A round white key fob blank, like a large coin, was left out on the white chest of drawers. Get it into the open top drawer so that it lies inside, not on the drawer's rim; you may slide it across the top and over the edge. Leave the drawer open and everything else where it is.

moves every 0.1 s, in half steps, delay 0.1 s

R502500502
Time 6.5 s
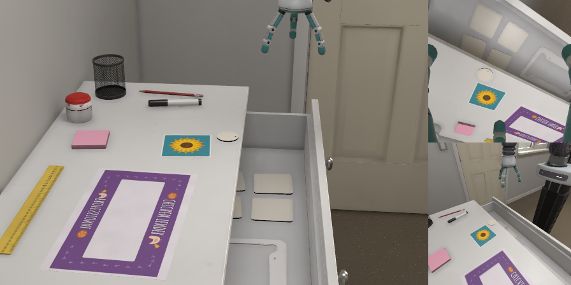C526 R545612599501600500492500400119t500431623i559534623m441534623e588519589

Rt500506503i497498501m503498501
Rt500531508i486492506m514492506
Rt500558506i469482509m531482509
Rt500578491i460477506m540477506
Rt500568480i463478502m537478502
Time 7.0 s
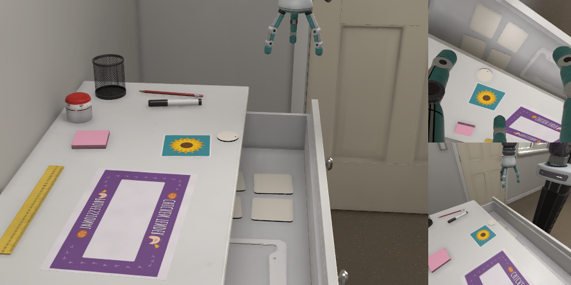C526 R545612598501600500492500400074t500469632i543525630m457525630e588519589

Rt500542481i476486499m524486499
hold
Rt500506496
Rt500504497
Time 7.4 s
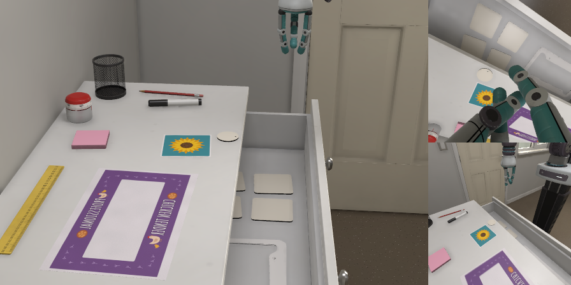C526 R545612598501600500492500400024t500523613i514508631m486508631e588519589

R498500502500506502500t500504497
R492502502501516506500
R484506499502526510500
R477510499500534510500
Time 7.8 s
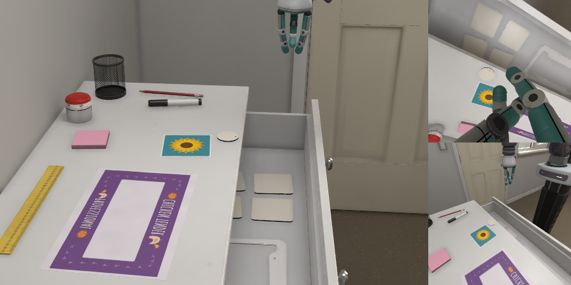C526 R544612599499600500487500401025t500528610i513507630m487507630e588519589

R471516498501538512500
R465520497499538513500
R463524498499536515500
R463526498497536515500
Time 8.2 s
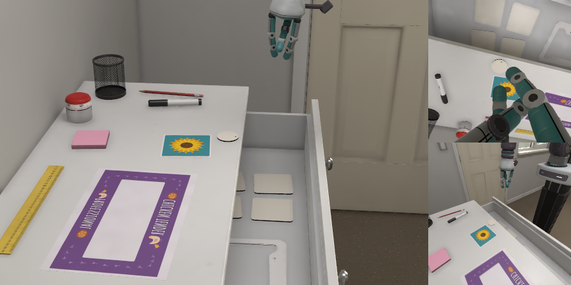C526 R538615598492600502463499407025t500528609i513507630m487507630e586522588

R465528497497536513500
R465530497495536513500
R467534497495536515500
R469534496495536515500
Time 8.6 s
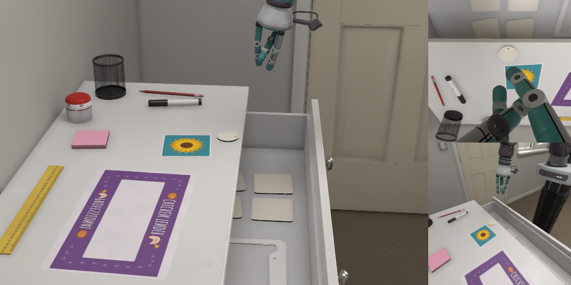C526 R529622597483598503438492422025t500528609i513507630m487507630e580528588

R471536496493536514500
R473538498493536514500
R473540498491536516500
R475540497491536516500
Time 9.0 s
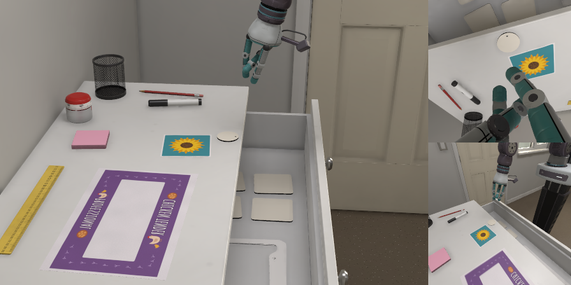C526 R523629596475597504423483438025t500528609i513507630m487507630e576532588

R477540497491534514500
R479542496489534515500
R479542496489534515500
R479544496487534515500
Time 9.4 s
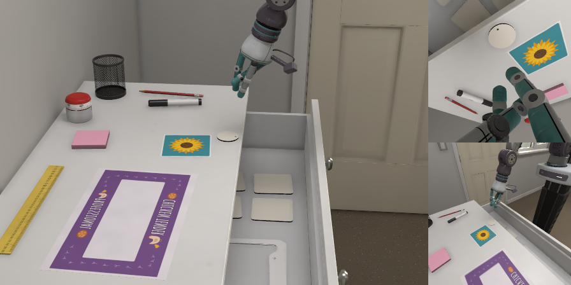C526 R518637596467594505413472460025t500528609i513507630m487507630e572539587

R479544496487534515500
R481546496487534515500
R483542497485532515500
R487538497485532515500
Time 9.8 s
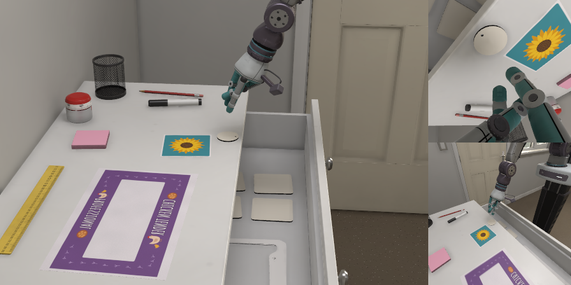C526 R513647595459591506409460485025t500528609i513507630m487507630e568547587

R491528498485530515500
R496520499488524513500
R500512500491516508500
hold
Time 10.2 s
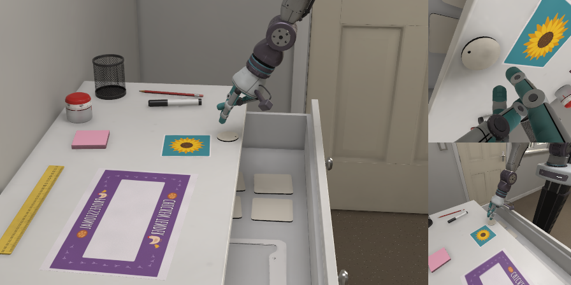C526 R510654594451587507414451510025t500528609i513507630m487507630e565554587

hold
hold
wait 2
R505498503
hold
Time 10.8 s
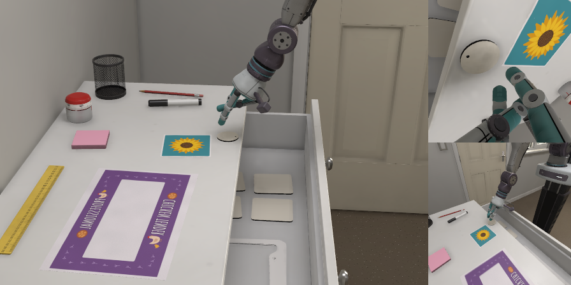C526 R510654594451587507414450512025t500528609i513507630m487507630e565554587

hold
hold
R495502503
R487506505
R483516506
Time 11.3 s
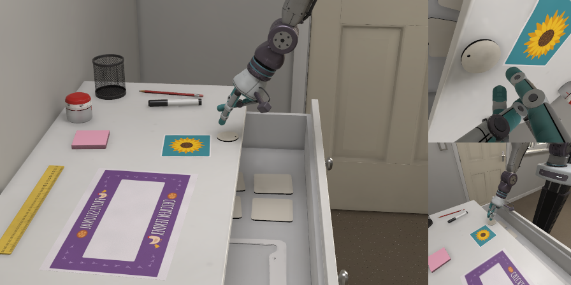C526 R509654595451587507414450512025t500528609i513507630m487507630e565555587

R483522506
R489528504
R493530504
R497528503
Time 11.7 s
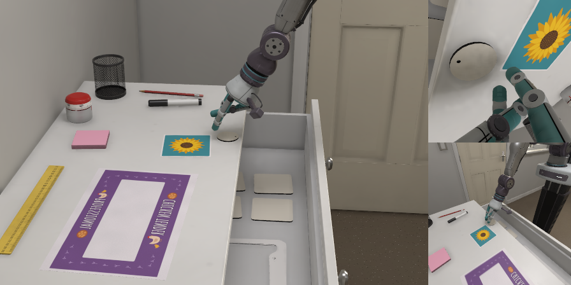C526 R506659595451587507414451512025t500528609i513507630m487507630e564562588

R500522502
R502512502
R502506500
hold
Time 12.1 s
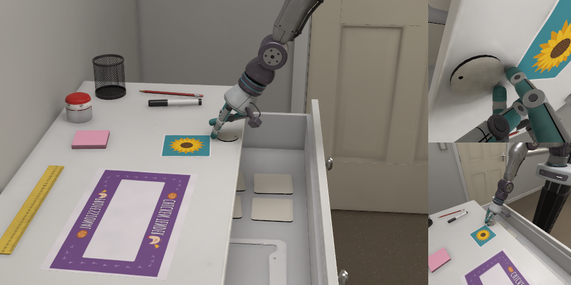C526 R505663595451587507414450512025t500528609i513507630m487507630e563565588

R502504502
hold
hold
R509502502
R517500503
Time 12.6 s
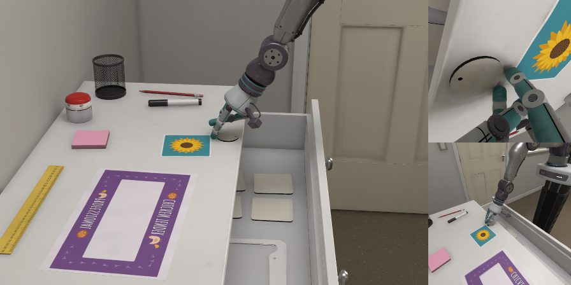C526 R505663595450586507414450512025t500528609i512507630m487507630e563565587

R529500500
R539500500500500500500
R545500499i499499500m501499500
R545500499
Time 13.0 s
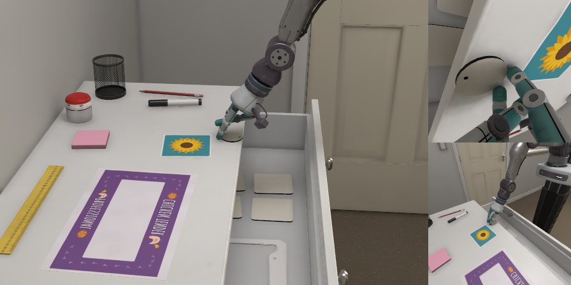C526 R511663595450586507414450512026t500528609i513508631m487507630e564562588

R543500499
R541500499i498499500
R535500501
R527500500
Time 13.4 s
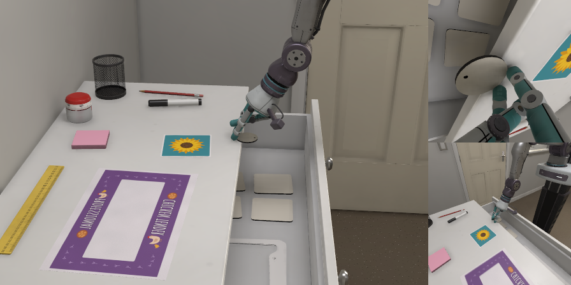C526 R518663594450586507414450512025t500528609i513508631m488507631e564559588

R516500501
Ri500500499
Rm499500500
hold
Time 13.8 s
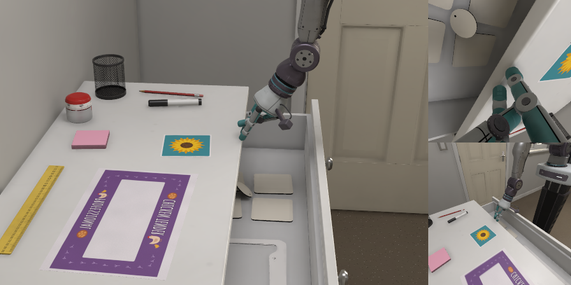C526 R522663594450586508414450512024t500528609i512507631m488507631e564559588

R502500502500502500500i502501500
hold
R502496502
R504482501499500494500
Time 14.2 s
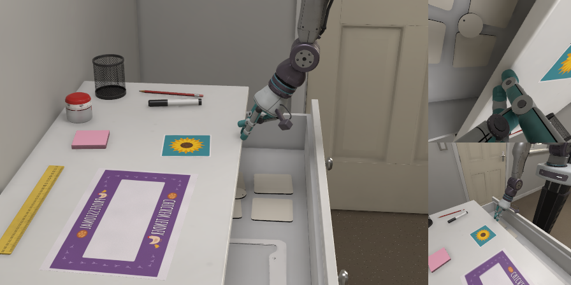C526 R522663594450587508414450513022t500528609i508505630m487507631e564559588

R511462502497500488500
R518438500496500482500
R527422500498500480500
R537416500497500478500
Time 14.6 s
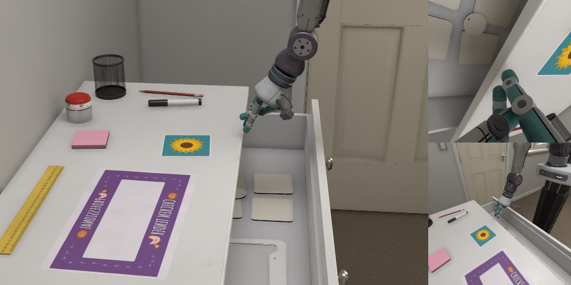C526 R525655594458591506410458513022t500528609i508505630m487507631e568547588

R543418499497502478500
R539432500496502480500
R531450500496500482500
R518472500
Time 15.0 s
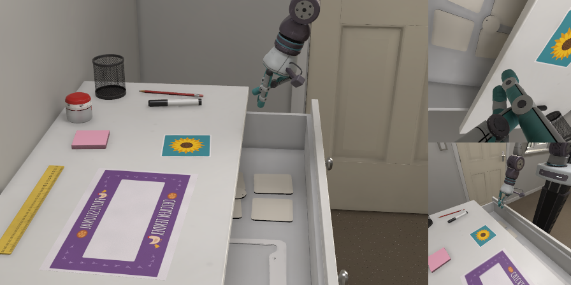C526 R532641593470595505406469515022t500528609i508505630m487507631e574535587

R509488502499500496500
hold
hold
hold
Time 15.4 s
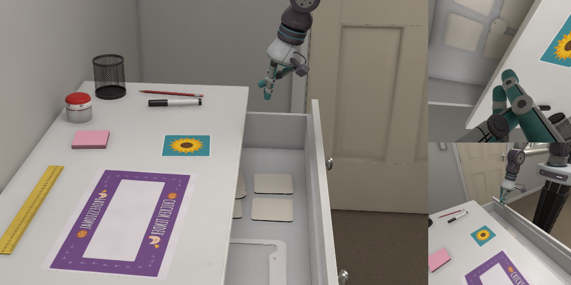C526 R534637593474596504405474515022t500528609i508505630m487507631e576532587

hold
hold
hold
hold
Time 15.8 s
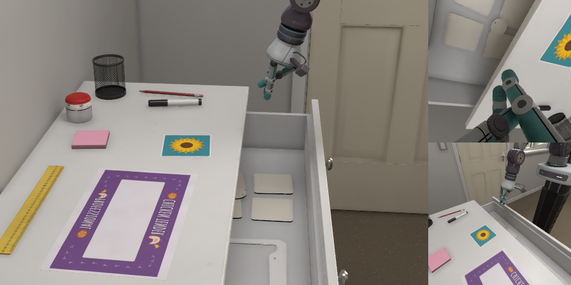C526 R534637593474597504405474515022t500528609i508505630m487507631e576532587

hold
hold
hold
hold
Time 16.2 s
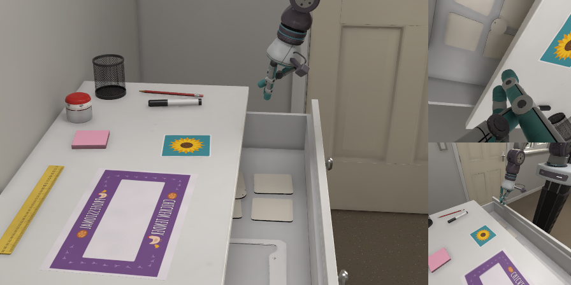C526 R534637593474597504405474515022t500528609i508505630m487507631e576532587

done
